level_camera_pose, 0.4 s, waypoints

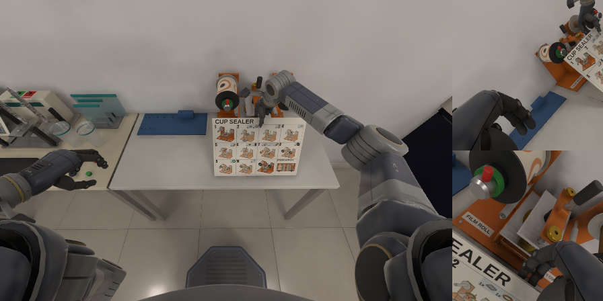R 150 538 545, 0 98 -21, -2 21 98, 30, tips 15 24 124, 26 69 125, 6 69 126, -10 40 61, -22 40 56. L -350 407 215, 12 94 32, -32 34 -88, 34, tips 14 -22 125, 23 -71 125, 6 -71 126, -10 -40 66, -22 -39 60. Base. Head 0 54. Camera 790, 0 81 58, 100 0 0
R538635386500598479498521598030t500500500i500500500m500500500r500500500l500500500 L413602304512594532468534412034t500500500i500500500m500500500r500500500l500500500 B500500500 E500500

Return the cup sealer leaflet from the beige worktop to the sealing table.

R538634387500598479498521598030i498500500r500500504l500500503
